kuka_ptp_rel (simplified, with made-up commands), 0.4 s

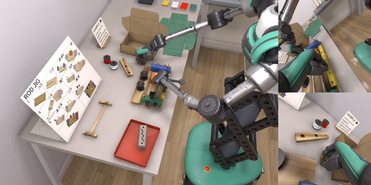R joints 44 21 -58 57 17 -52 57, 606 -175 15, -1 0 -100, 97 -23 -1, 6, tips 15 35 125, 24 57 125, 5 54 125, -10 40 62, -21 40 56. L joints 46 33 -71 81 86 -54 -57, 429 40 45, 0 0 -100, 0 100 0, 0, tips 13 -42 125, 17 -52 126, 6 -43 68, -10 -41 60, -21 -40 55. Torso joints 379. Base. Camera 336 1060 1157, 15 -65 -75, -97 -23 1

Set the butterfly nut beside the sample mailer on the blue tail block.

R: PTP_REL {A1 0.11, A2 1.52, A3 0.62, A4 3.67, A5 0.61, A6 -2.63, A7 -0.34}
R: GRIP(0.0)
R: SET_thumb({thumb_x -0.3, thumb_y -1.0, thumb_z -0.2})
R: SET_ring({ring_x 0.1, ring_y -0.1, ring_z -2.9})
R: SET_little({little_x -0.4, little_y 0.9, little_z -3.1})
L: PTP_REL {A1 -0.02, A2 0.07, A3 0.00, A4 0.11, A5 -0.03, A6 0.03, A7 0.04}
